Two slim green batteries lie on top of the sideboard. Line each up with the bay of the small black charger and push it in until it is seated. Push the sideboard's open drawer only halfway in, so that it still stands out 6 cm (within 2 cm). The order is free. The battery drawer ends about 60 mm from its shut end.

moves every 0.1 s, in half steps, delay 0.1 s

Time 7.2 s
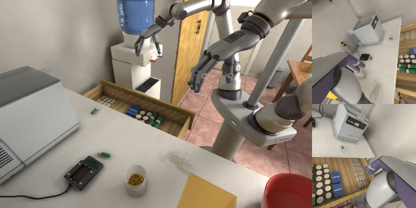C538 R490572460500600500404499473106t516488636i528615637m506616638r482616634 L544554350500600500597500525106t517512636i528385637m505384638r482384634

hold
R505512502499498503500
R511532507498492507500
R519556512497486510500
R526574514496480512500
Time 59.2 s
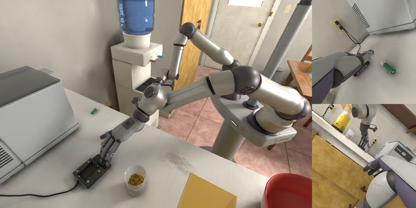C538 R494645432474585453459447426106t517488636i528615637m505616638r482616634 L469625338485598486572520566014t576403595i529378632m506368639r482378634

hold
Lm500509503
Lm500509503
Lm500510503
hold
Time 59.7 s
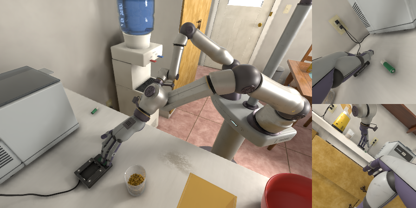C538 R494645432474585453459447426106t517488636i528615637m506616638r482616634 L469625338485598487572520566013t576403595i529378632m506369640r482378634

hold
Lm500509503
hold
hold
hold
hold
Lm500509504
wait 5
Lm500509502
hold
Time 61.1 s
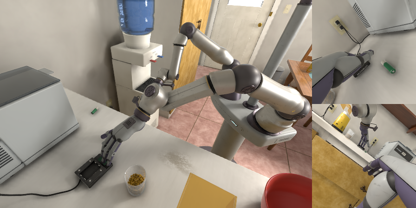C538 R494645432474585453459447426106t517488636i528615637m505616638r482616634 L469625338485598486572520566012t576403595i529378632m505371640r482378634

hold
hold
hold
hold
hold
Lm500508503
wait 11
L507506502
L512506504503500497500
L512502504505500496500
L510498503m500507502
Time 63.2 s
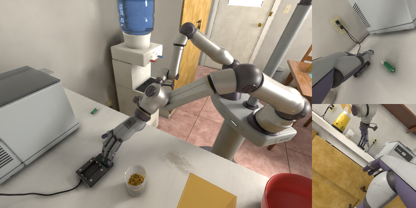C538 R494645432474585453459447426106t517488636i528615637m505616638r482616634 L471624338485598487572520566012t576403595i529378632m506371641r482378634

L507488502m500507502
L504476500
L502462499m500502501
L500454500m500495498
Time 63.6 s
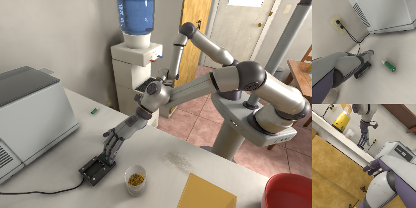C538 R494645432474585453459447426106t517488636i528615637m505616638r482616634 L472621338487598488572518567009t576403595i529378632m506378643r482378634

L501458502m500493498
L500466500
L500482500
hold
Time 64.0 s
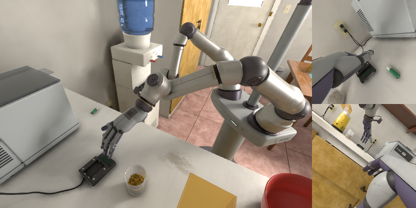C538 R494645432474585453459447426106t517488636i528615637m505616638r482616634 L472613338487598489572517567012t576403595i529378632m506371641r482378634

hold
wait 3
Lt503507504i500501501m500504501r500501500
Lt505534522i500503503m500530504r502516503
Lt485570539i499505504m500561493r504546500
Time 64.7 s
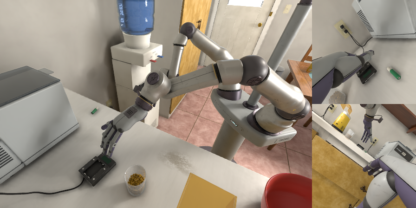C538 R494645432474585453459447426106t517488636i528615637m505616638r482616634 L472612339487598488572518567017t579412601i529379633m505379643r482381635

Lt450588537i499506504m500580466r506576477
Lt440577520i500505503m500560462r506572455
Lt459545503m500532466r503543461
Lt484522496r501515478
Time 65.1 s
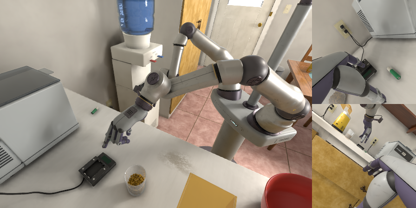C538 R494645432474585453459447426106t517488636i528615637m506616638r482616634 L472612339487598488572518567065t526504638i528385637m505460608r489465600

Lt491508497m500504491r500505490
Lt493504499r500502492
hold
Lr500500497
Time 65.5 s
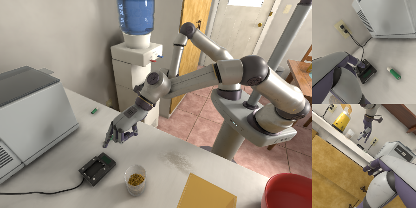C538 R494645432474585453459447426106t517488636i528615637m506616638r482616634 L472612339487598488572518567071t517513635i528386637m505464599r489469589

hold
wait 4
L496502501498506494500t500491501i500504501
L491506504496514491500t500486501i499509501
L487508505496520489500t500485501i499513501
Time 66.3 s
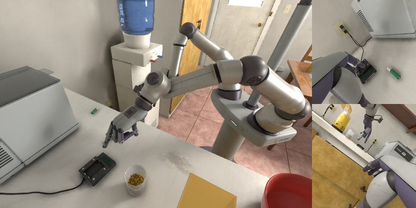C538 R494645432474585453459447426106t517488636i528615637m505616638r482616634 L471613339489599488575516564065t517508636i528388638m505464599r489469588

L485508506495526487500t500488500i499511500
L484508508494530485500t500490495i499510499
L482508509493532488500t500488487i499510494
L482508509492532490500t500486480i499511486
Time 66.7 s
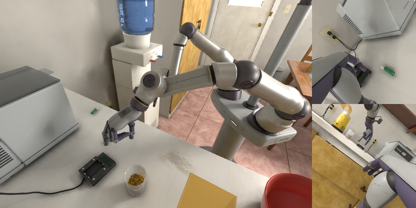C538 R494645432474585453459447426106t517488636i528615637m505616638r482616634 L468615340496599486588510547041t517491635i527403638m505464599r489469588

L483508506493532492500t500490484i499513477
L483508506493534494500t500490488i500511481
L483508506492534495500t500491494i499511489
L484510508490532497500t500496498i499510497
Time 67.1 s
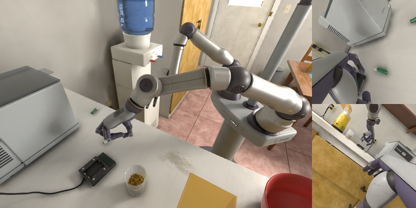C538 R494645432474585453459447426106t517488636i528615637m505616638r482616634 L465616342498598481597507523019t517476615i526418616m506464599r489469588

L484508508490534497500t500496498i500506499
L485508506491534499500t500499500i500500499
L483508506490532502500t500495498i500503498m500501497r500501498
L485506506488532502500t500499500i500502500m500500499r500501500
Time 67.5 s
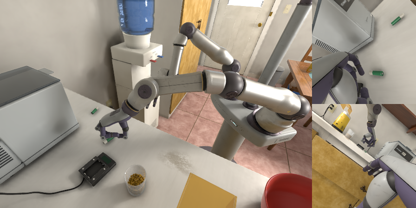C538 R495645432474585453459447426106t517488636i528615637m506616638r482616634 L461618343493597475600507497011t517472613i525425614m506464599r489469588

L486508507489532504500t500497499i500504499m500500499r500501499
L483508506487532505500t500493498i499507497m500502496r500501495
L483508506487532505500t500501500i500500501m500499501r500499501
L484508508488532507500m500499502r500499502
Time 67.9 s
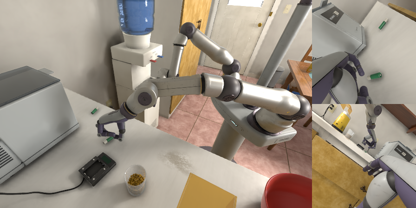C538 R494645432474585453459447426106t517488636i528615637m505616638r482616634 L457619345483594469596508472002t517466612i525431612m506465596r489470585

L485506506486530509500
L486508507486528507500i500498501
L488508507488526507500
L491516505491518505500
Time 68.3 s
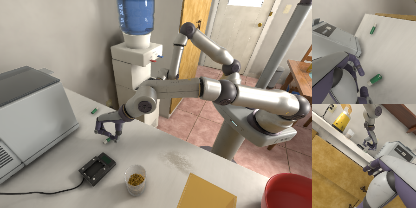C538 R494645432474585453459447426106t517488636i528615637m506616638r482616634 L453621346470589465587509451008t517471613i525427614m506464599r489469588

L496522501497508503500
L498516501
hold
hold
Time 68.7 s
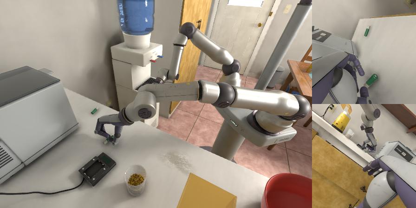C538 R494645432474585453459447426106t517488636i528615637m505616638r482616634 L452624346466587465583510446009t517471613i525427614m505464599r489469588

hold
hold
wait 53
L500510500
L498520501499502498500
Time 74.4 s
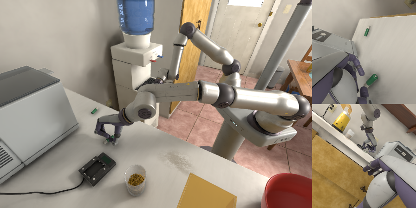C538 R494645432474585453459447426106t517488636i528615637m505616638r482616634 L452625346466587465583510446009t517471613i525427614m505464599r489469588

L498522501
L501520502500502500500
L502508499
L500502500
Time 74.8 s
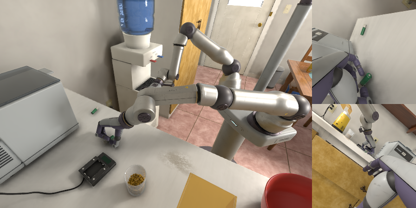C538 R495645432474585453459447426106t517488636i528615637m506616638r482616634 L452628346466587465583510445009t517471613i525427614m505464599r489469588

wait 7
L500502500
Lt500495500i500505500
L500504500
hold
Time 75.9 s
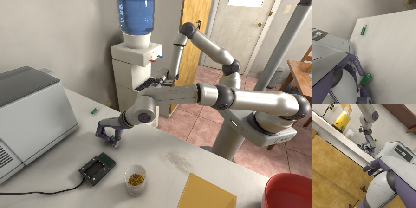C538 R494645432474585453459447426106t517488636i528615637m505616638r482616634 L452628347466587465583510445005t517469613i525430614m506464599r489469588

L500502500i500504500
Lt500498500i500504501
Lt500498500i500504501
Lt500497500i500504501
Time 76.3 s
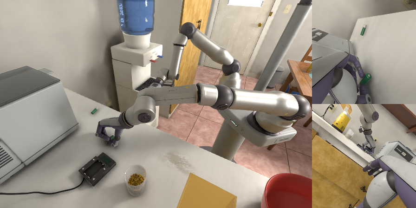C538 R494645432474585453459447426106t517488636i528615637m506616638r482616634 L452628347466587465583510445000t517465613i524435614m506464599r489469588

Lt500497500i500504500
Li500502500
Lt500500499i500501499m500501499r500500499
Lt501499498i500502498m500502495r500502495
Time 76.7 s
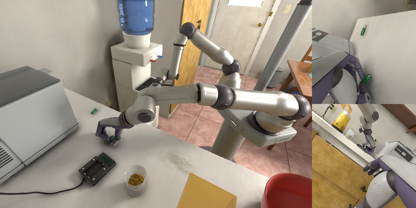C538 R494645432474585453459447426106t517488636i528615637m505616638r482616634 L452628347466587465583510445000t517463613i524438614m506464599r489469588

hold
Lt501497499i500503499m500502495r500501495
Lt500498499i500502500m500502495r500501495
Lm500502495r500501495
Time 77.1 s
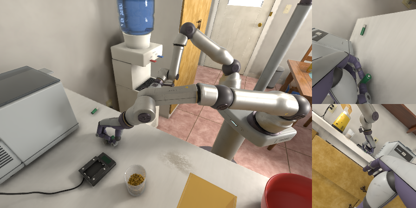C538 R494645432474585453459447426106t517488636i528615637m505616638r482616634 L452629347466587465583510445000t518463613i524438613m506466593r489471583

Lm500502495r500501495
Lt500498499m500501495r500501495
Lm500501496r500500496
Lm500500496r500500496
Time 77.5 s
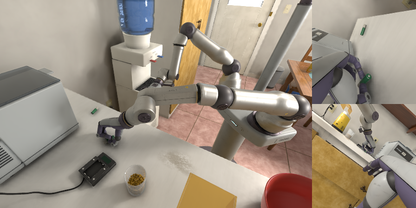C538 R495645432474585453459447426106t517488636i528615637m506616638r482616634 L452629347466587465583510445000t518462613i524438613m506468587r489472576

Li500503499m500500497
Lm500500497r500500497
hold
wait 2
L500484500
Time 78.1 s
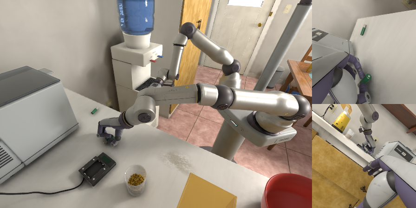C538 R495645432474585453459447426106t517488636i528615637m506616638r482616634 L452628347466587465583510445000t518462613i524438613m505468582r489472572

L499464498498500501500
L496452491497498503500
L496458478493494505500t500500499i500502500m500499502r500500502
L491472448486488509500m500499504r500500504
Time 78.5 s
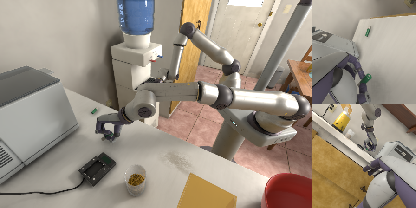C538 R494645432474585453459447426106t517488636i528615637m506616638r482616634 L451620344466586462584510446000t518462613i524438614m505468583r489472572

L488484421482484513500i500502499m500499504r500499505
L486492407480484516500m500499504
L484488406479486519500
L485488409479490519500m500500501r500500501
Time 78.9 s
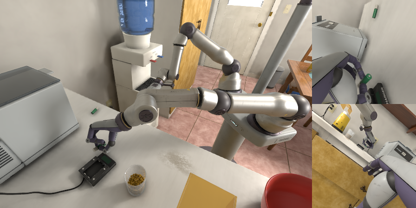C538 R494645432474585453459447426106t517488636i528615637m505616638r482616634 L448617325462575446588512454000t518463613i524438614m505467587r489471577

L487492419483494517500t500498498i500502499
L490504444490496512500i500503499m500501498r500500499
L494514472494498507500t500497498i500504498m500501497r500500497
L496512491i500503499m500501496
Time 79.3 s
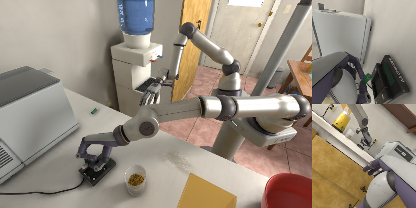C538 R494645432474585453459447426106t517488636i528615637m505616638r482616634 L446617312457566439588517456000t518462613i524438614m506468586r489471576

Lt499499499m500500499r500500499
Lm500499502r500500501
Lm500499503r500500502
Lr500500503
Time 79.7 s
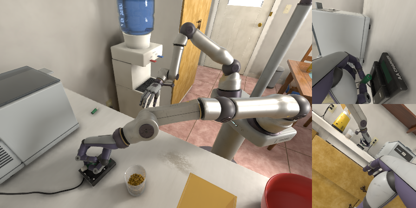C538 R494645432474585453459447426106t517488636i528615637m505616638r482616634 L446618311457566438588517456000t517462613i524438614m505467586r489471576

hold
hold
hold
hold
hold
hold
Lm500500501
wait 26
L500502500
L498508501
L499512503
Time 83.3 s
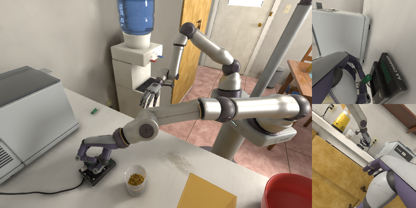C538 R494645432474585453459447426106t517488636i528615637m506616638r482616634 L446618312457566438588517456000t517462613i524438614m506467588r489471578

L499512503
L500508500500502500500
L500510500
L501508504501500497500
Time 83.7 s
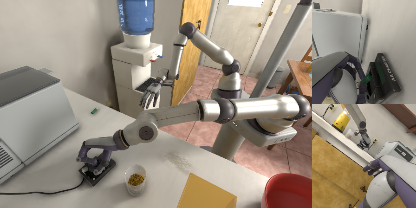C538 R494645432474585453459447426106t517488636i528615637m506616638r482616634 L446621312457566439588516456000t517462613i524438614m506467588r489471578

L503506507502500495500
L505502509502500495500
L505502509502502495500
hold
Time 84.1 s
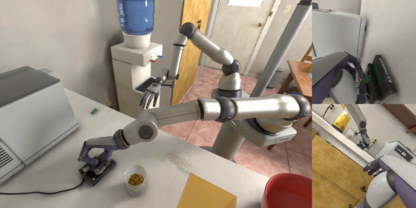C538 R494645432474585453459447426106t517488636i528615637m505616638r482616634 L447621314459569440588514455000t517462613i524438614m506467588r489471578

L503504501
hold
L500500500
L500502500
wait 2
